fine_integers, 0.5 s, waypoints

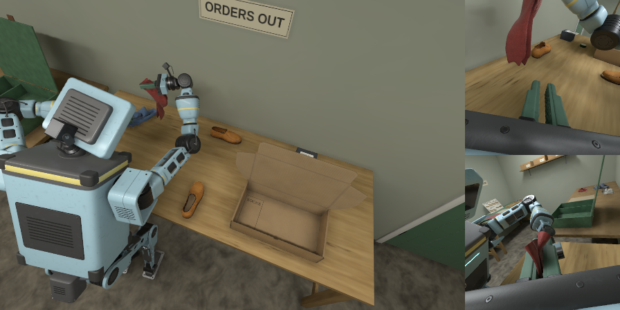R 575 -78 379, -29 95 -8, 96 29 -4, 4. L 522 26 173, 28 -93 -22, -96 -27 -5, 10. Base. Camera -269 -641 1071, 60 6 -79, 19 -98 6
57452,-7785,37869,-10670,-13778,-9289,422,52173,2635,17271,15820,-12485,13161,958,0,0,0

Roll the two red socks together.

55517,-8504,39145,-10280,-14254,-9436,34,51915,3620,16956,16428,-11947,12733,979,2,1,0
